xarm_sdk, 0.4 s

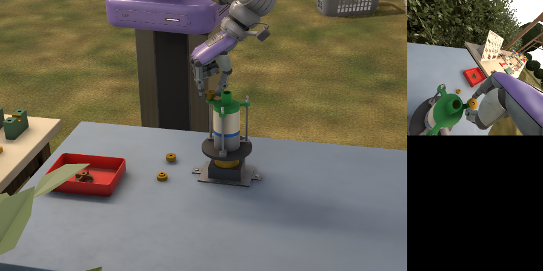R 546 360 1001, -1 -1 -100, 56 -83 0, 5, tips 16 28 122, 15 65 122, 7 32 71, -8 28 66, -17 31 57. Base. Camera 1735 777 1561, -83 -30 -47, -33 94 -2
arm.set_servo_cartesian([546.1, 359.7, 1001.5, 179.9, 0.5, 34.4])
arm.set_gripper_position(48)
arm.move_thumb(15.6, 28.2, 121.8)
arm.move_index(15.5, 65.1, 122.5)
arm.move_middle(6.9, 31.9, 71.0)
arm.move_ring(-7.6, 28.2, 65.7)
arm.move_little(-16.8, 30.9, 56.9)
base.move(0.0, 0.0, 0.0)

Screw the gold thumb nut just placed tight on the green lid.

arm.set_servo_cartesian([544.5, 359.0, 1001.6, 180.1, 0.1, 87.7])
arm.set_gripper_position(96)
arm.move_thumb(14.8, 24.7, 121.8)
arm.move_index(15.5, 68.1, 122.5)
arm.move_middle(6.9, 31.6, 70.8)
arm.move_ring(-7.7, 28.4, 65.6)
arm.move_little(-16.5, 31.0, 57.2)
base.move(0.1, -0.1, 0.0)
